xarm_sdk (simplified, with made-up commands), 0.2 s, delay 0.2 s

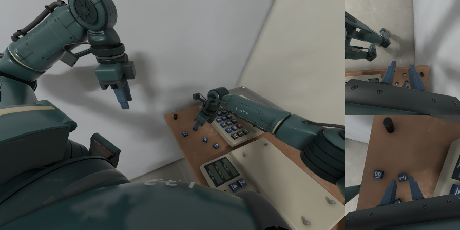R 500 150 43, 3 25 -97, 99 -11 0, 31. L 259 320 279, -1 -1 -100, 80 60 -2, 32. Base. Camera 98 45 496, 60 39 -70, 55 -84 0
right.set_servo_cartesian([499.6, 150.1, 43.5, 179.8, -14.7, 84.0])
right.set_gripper_position(238)
left.set_servo_cartesian([259.4, 320.3, 279.4, -179.1, 0.1, 127.0])
left.set_gripper_position(245)
base.move(0.0, 0.0, 0.0)

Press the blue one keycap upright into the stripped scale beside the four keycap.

right.set_servo_cartesian([503.1, 154.1, 39.7, 179.7, -15.2, 82.6])
left.set_servo_cartesian([259.3, 320.1, 279.4, -179.1, 0.1, 127.0])
base.move(-0.2, 0.0, 0.0)
